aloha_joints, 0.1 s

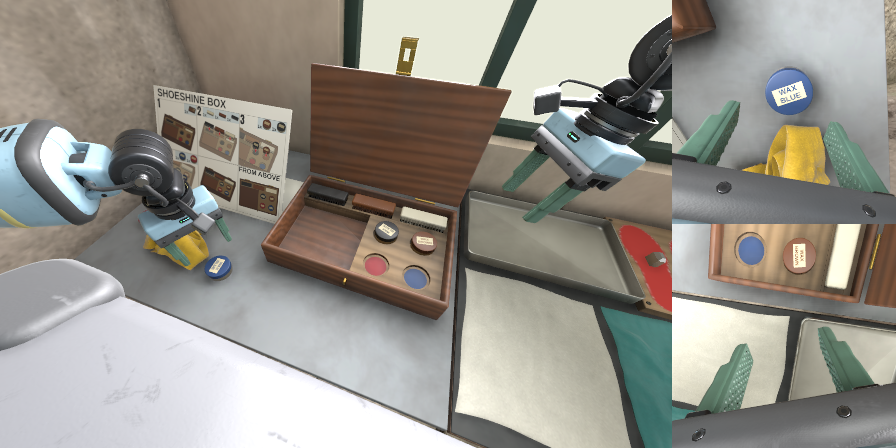R joints 119 33 -79 81 -77 97 -61, 562 -157 222, -9 22 -97, 93 36 -1, 61. L joints 108 83 -89 129 -96 84 -72, 370 375 85, 2 -1 -100, -87 48 -2, 78. Torso joints 404. Base. Head 20 50. Camera 187 27 505, 60 22 -77, 34 -94 0
[1.885, 1.442, -1.557, 2.251, -1.682, 1.459, -1.262, 0.71, 2.085, 0.570, -1.371, 1.408, -1.350, 1.688, -1.061, 0.55, 0.404, 0.000, 0.000, 0.000, 0.349, 0.873]

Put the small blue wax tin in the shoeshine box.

[1.861, 1.437, -1.569, 2.246, -1.707, 1.436, -1.259, 0.71, 2.085, 0.570, -1.371, 1.409, -1.350, 1.688, -1.060, 0.55, 0.404, 0.000, 0.000, 0.000, 0.350, 0.873]
